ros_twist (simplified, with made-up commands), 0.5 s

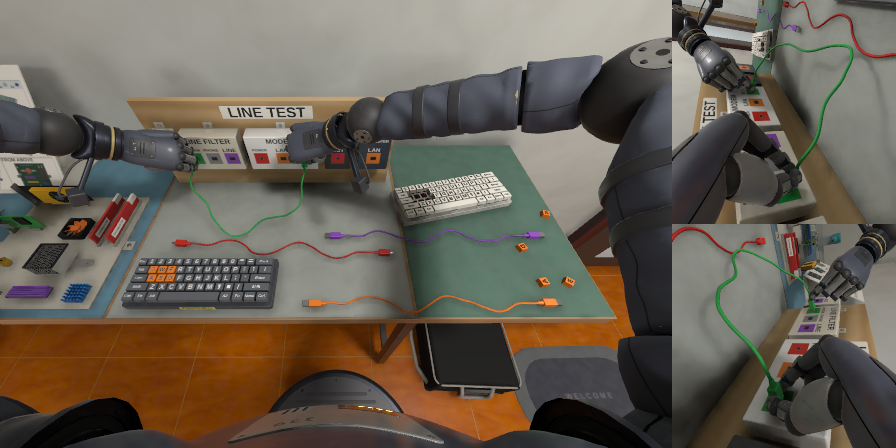R 609 72 123, 62 12 -77, -16 99 3, 0, tips 19 37 123, 16 59 126, 7 45 63, -10 43 56, -22 42 51. L 583 335 123, 63 -8 -77, 11 99 -1, 0, tips 21 -40 124, 17 -53 126, 6 -44 68, -9 -40 60, -21 -40 54. Base. Head 0 54. Camera 115 0 535, 59 0 -80, 0 -100 0

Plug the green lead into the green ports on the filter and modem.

right_twist: {linear: {x: -0.001, y: 0.001, z: 0.000}, angular: {x: 0.00, y: -0.01, z: 0.00}}
right_gripper: {position: 0.000}
right_thumb: {thumb_x: 0.000, thumb_y: 0.000, thumb_z: 0.000}
right_index: {index_x: 0.000, index_y: 0.000, index_z: 0.000}
right_middle: {middle_x: 0.000, middle_y: 0.000, middle_z: 0.000}
right_ring: {ring_x: 0.000, ring_y: 0.000, ring_z: 0.000}
right_little: {little_x: 0.000, little_y: 0.000, little_z: 0.000}
left_twist: {linear: {x: -0.012, y: 0.000, z: 0.017}, angular: {x: 0.00, y: 0.00, z: -0.01}}
left_gripper: {position: 0.000}
left_thumb: {thumb_x: 0.000, thumb_y: 0.000, thumb_z: 0.000}
left_index: {index_x: 0.000, index_y: 0.000, index_z: 0.000}
left_middle: {middle_x: 0.000, middle_y: 0.000, middle_z: 0.000}
left_ring: {ring_x: 0.000, ring_y: 0.000, ring_z: 0.000}
left_little: {little_x: 0.000, little_y: 0.000, little_z: 0.000}
cmd_vel: {linear: {x: 0.000, y: 0.000}, angular: {z: 0.002}}
head: {pan: 0.00, tilt: 0.00}
